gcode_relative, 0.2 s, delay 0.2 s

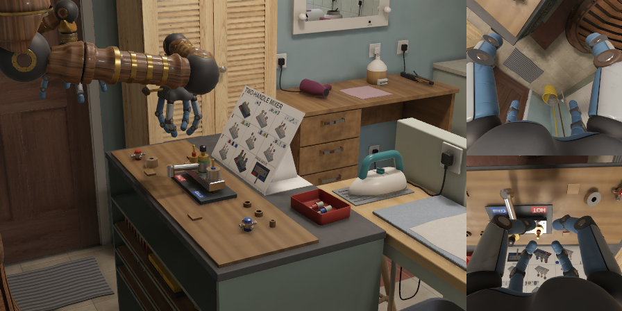R 614 152 198, 0 -1 -100, 71 70 -1, 54, tips 0 -37 179, 36 0 179, 0 37 179, -37 0 179. L 342 487 283, 0 0 -100, 0 -100 0, 195, tips 0 110 179, 110 0 179, 0 -110 179, -110 0 179. Base. Camera -132 -1830 884, 40 85 -35, 90 -43 -1

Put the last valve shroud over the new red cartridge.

T1 G91 G1 X-10.9 Y43.7 Z-9.6 A0.0 B0.0 C0.0 S53.9
